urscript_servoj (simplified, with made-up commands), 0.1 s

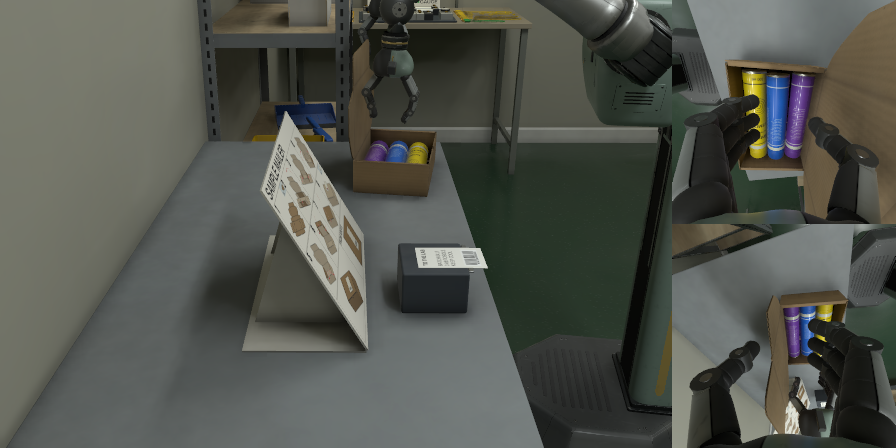R joints 132 26 -126 78 -69 44 -36, 625 -180 276, 6 21 -98, -100 3 -6, 56, tips 0 -38 145, 23 36 146, 0 36 146, -23 36 146. L joints 126 9 -124 88 -67 34 -15, 573 70 182, 4 5 -100, 100 0 4, 57, tips 0 38 144, 23 -36 147, 0 -36 146, -23 -36 146. Torso joints 653. Base. Camera 391 1701 624, 17 -90 -40, -98 -18 -1
right: servoj([2.2957, 0.4503, -2.2023, 1.3700, -1.1967, 0.7677, -0.6238])
right: rq_move(142)
right: set_thumb([0.000, -0.038, 0.145])
right: set_index([0.023, 0.036, 0.146])
right: set_middle([0.000, 0.036, 0.146])
right: set_ring([-0.023, 0.036, 0.146])
left: servoj([2.2047, 0.1563, -2.1669, 1.5315, -1.1634, 0.5903, -0.2689])
left: rq_move(140)
left: set_thumb([0.000, 0.038, 0.144])
left: set_index([0.023, -0.036, 0.147])
left: set_middle([0.000, -0.036, 0.146])
left: set_ring([-0.023, -0.036, 0.146])
set_torso([0.653])
set_base([0.000, 0.000, 0.0000])

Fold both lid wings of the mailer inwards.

right: servoj([2.2648, 0.3898, -2.2281, 1.2598, -1.1905, 0.8000, -0.6675])
right: rq_move(140)
right: set_thumb([0.000, -0.038, 0.144])
right: set_index([0.023, 0.037, 0.146])
right: set_ring([-0.023, 0.037, 0.146])
left: servoj([2.2774, 0.3527, -2.1588, 1.5937, -1.1485, 0.6258, -0.3627])
left: rq_move(139)
left: set_ring([-0.023, -0.037, 0.146])
set_base([0.000, 0.000, 0.0002])
